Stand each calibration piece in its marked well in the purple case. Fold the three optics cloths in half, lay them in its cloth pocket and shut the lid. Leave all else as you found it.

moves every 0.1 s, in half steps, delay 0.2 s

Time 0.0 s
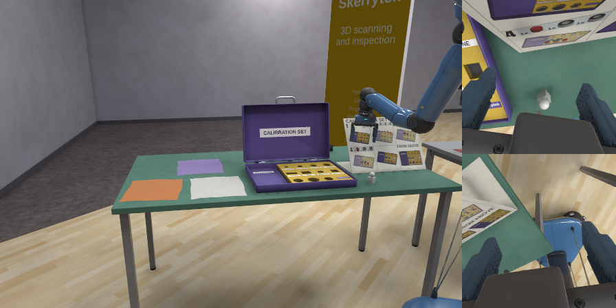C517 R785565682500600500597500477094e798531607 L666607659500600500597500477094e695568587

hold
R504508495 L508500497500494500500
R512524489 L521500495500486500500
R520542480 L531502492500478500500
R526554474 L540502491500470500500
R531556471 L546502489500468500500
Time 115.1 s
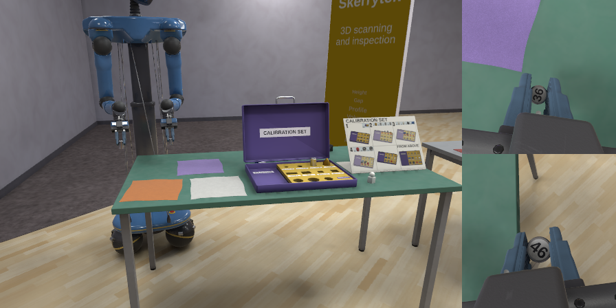C517 R342619701515582445404500474025e289573801 L409619721515582445403500474019e400573833

B503456537
B503455539
B503452541
B504450543
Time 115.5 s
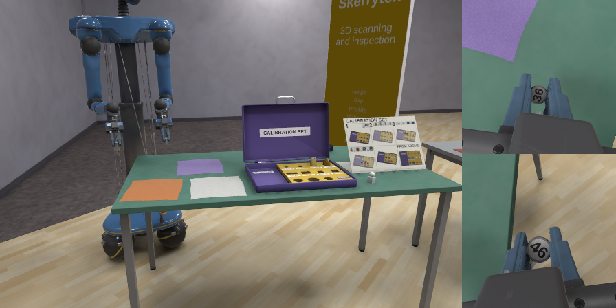C517 R337619695521582447407500463025e275573789 L402619722521582447407500463019e382573833

B504448545
B504446545
B504444547
B504443549
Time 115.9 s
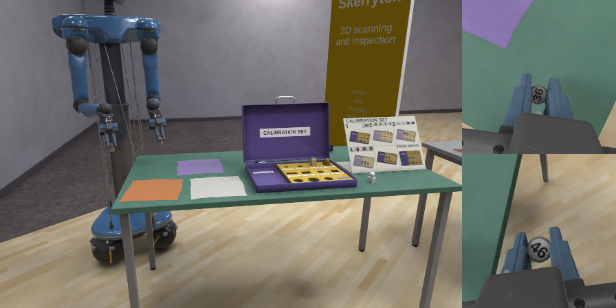C517 R334619688528582450413500451025e259573772 L394619723528582450413500451019e359573830

B504442550
B504441550
B505440551
B505439552
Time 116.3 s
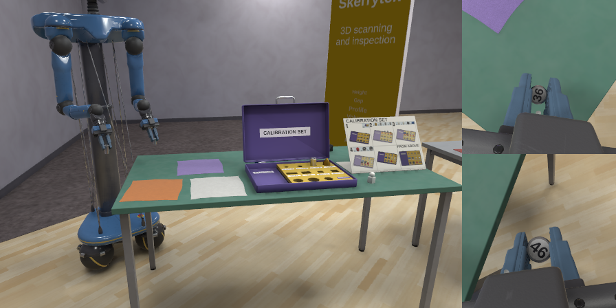C517 R330619678535582455421500439025e244573750 L385619722535582455421500439019e335573822

B505438552
B504438553
B505438553
B505438553
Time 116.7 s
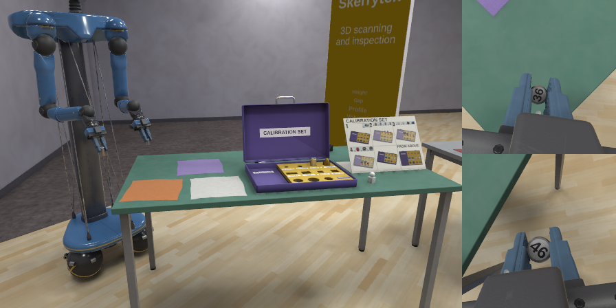C517 R329619668542582461432500427025e232573725 L376619719542582461432500427019e310573811

B505437553
B505438553
B505438553
B504439552
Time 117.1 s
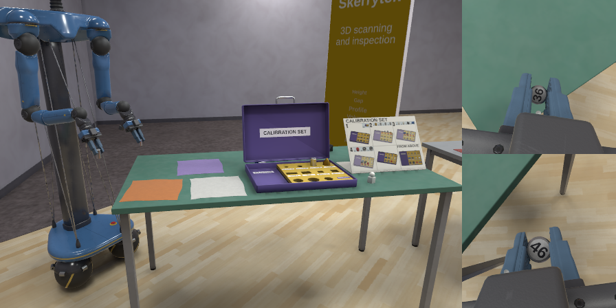C517 R329619657548582468445500417025e224573697 L366619716548582468445500417019e286573795

B504440551
B505441550
B505442550
B504443549
